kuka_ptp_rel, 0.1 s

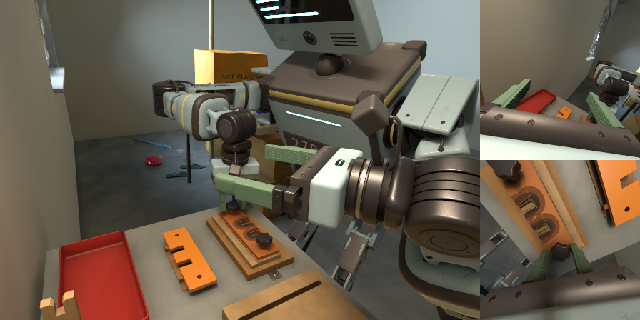R joints 121 25 -92 121 -92 88 33, 389 -56 66, 1 0 -100, 89 -46 1, 42. L joints 74 30 -4 101 -78 74 -34, 565 182 306, 29 -96 -7, -96 -29 1, 110. Torso joints 355. Base. Camera 800 417 453, -62 -68 -38, -75 66 4

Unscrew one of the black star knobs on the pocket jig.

R: PTP_REL {A1 -0.51, A2 0.09, A3 0.39, A4 -0.06, A5 -0.22, A6 0.18, A7 11.63}
L: PTP_REL {A1 -0.03, A2 0.00, A3 0.01, A4 -0.04, A5 0.01, A6 0.01, A7 -0.05}
